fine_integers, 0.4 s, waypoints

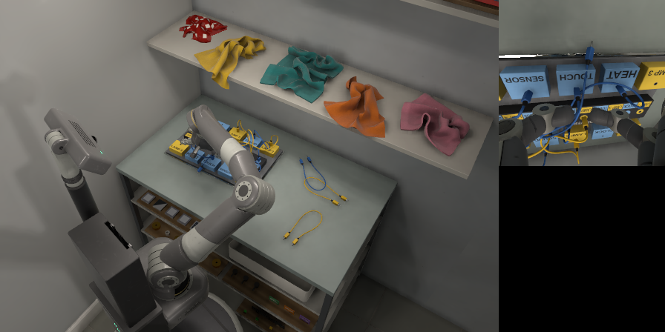R 506 316 102, 27 23 -93, -25 95 17, 19, tips 0 -22 158, 30 118 163, 0 20 160, -30 123 159. Base. Camera -233 -691 1381, 46 48 -74, 73 -69 0
50602,31626,10225,-3224,28069,2930,1943,0,-2228,15801,3034,11769,16315,0,2045,15960,-3034,12250,15904,0,0,0

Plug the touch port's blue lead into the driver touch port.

45398,31633,8889,-1452,27682,2997,1950,0,-2266,15804,3034,12312,15880,0,2071,16024,-3034,12461,15655,5,1,-1
